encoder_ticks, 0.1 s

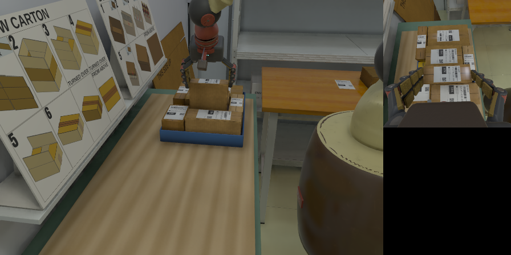R joints 19 -10 55 93 -44 43 107, 460 -285 174, -3 -49 -87, -100 5 0, 121. Torso joints 255. Camera 409 708 542, 10 -88 -47, -99 -10 -1
2264,1932,2675,3102,1547,2532,3268,121,255

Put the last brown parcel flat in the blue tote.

2264,1943,2694,3094,1529,2515,3292,108,255
